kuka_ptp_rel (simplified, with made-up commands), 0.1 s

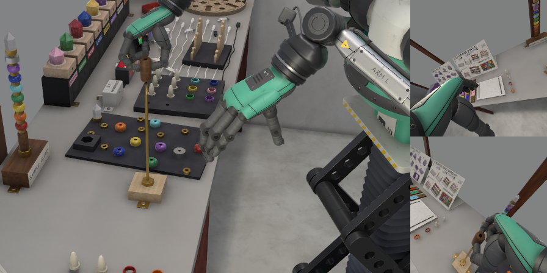R joints 75 54 -59 114 62 -74 65, 526 -129 1109, 3 33 -94, 100 -5 1, 9, tips 18 30 107, 18 62 108, 7 45 63, -11 42 56, -22 41 51. L joints 88 74 -58 127 76 -89 49, 432 250 1174, 0 0 -100, -100 0 0, 96, tips 15 12 123, 21 -106 124, 4 -106 125, -13 -107 122, -28 -104 102. Torso joints 311. Base. Camera 712 1075 1751, -21 -81 -55, -97 23 4

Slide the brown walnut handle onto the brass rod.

R: PTP_REL {A1 -0.34, A2 -0.03, A3 -0.16, A4 -0.06, A5 -0.35, A6 0.33, A7 0.03}
R: GRIP(0.0)
L: PTP_REL {A1 -0.02, A2 0.02, A3 -0.01, A4 -0.04, A5 0.00, A6 0.05, A7 -0.05}
